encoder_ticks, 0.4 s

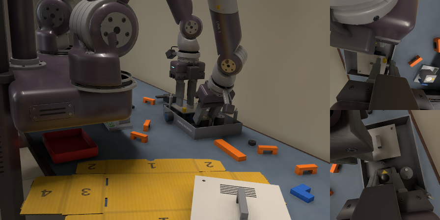R joints -5 20 53 84 62 32 -136, 418 -54 37, 4 48 -88, 100 -9 0, 36. L joints -30 23 32 96 0 29 -65, 383 2 78, 0 0 -100, -100 9 0, 26. Torso joints 579. Base. Camera -152 -794 360, 48 82 -31, 87 -49 6
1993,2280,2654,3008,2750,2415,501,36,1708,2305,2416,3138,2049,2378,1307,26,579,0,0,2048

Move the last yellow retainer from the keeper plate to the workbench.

1986,2296,2666,2992,2766,2404,489,26,1714,2333,2425,3124,2055,2359,1296,26,578,0,0,2048
